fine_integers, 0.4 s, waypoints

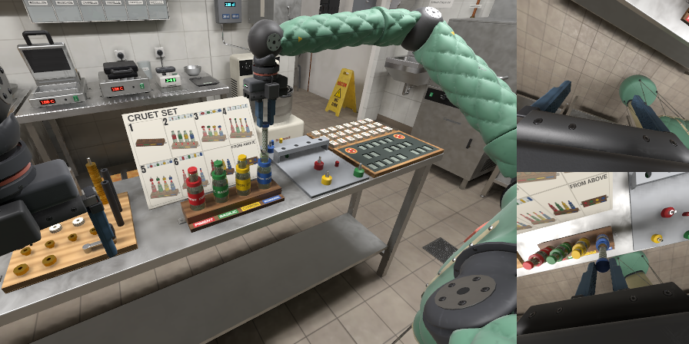R 676 118 1114, 0 0 -100, -21 -98 0, 24. L 440 647 1144, 0 0 -100, 0 -100 0, 110. Base. Camera 142 589 1402, 65 -54 -54, -64 -77 0
67617,11813,111446,31189,-3390,-1,2390,43968,64673,114372,31395,5,-38,11000,0,0,0

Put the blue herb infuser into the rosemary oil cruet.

67669,11791,110018,31190,-3388,10,0,44010,64662,114360,31406,5,-37,11000,1,13,0
